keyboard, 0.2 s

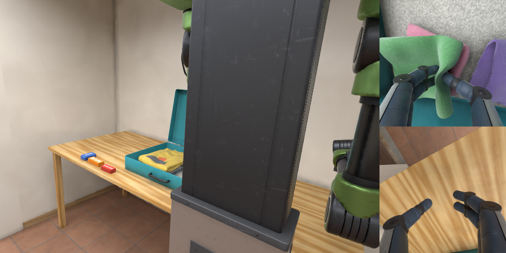R 636 434 774, 5 100 7, -81 8 -57, 38, tips 0 -28 145, 12 27 147, -12 27 147. L 144 571 1183, -10 98 -15, 56 17 81, 4, tips 0 7 141, 12 -14 146, -12 -14 145. Base. Camera 636, 1 23 97, 100 -6 0

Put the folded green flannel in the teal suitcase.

R> x1 L> d2 f1 w1 x4 thumb 0 0 2 index 0 0 1
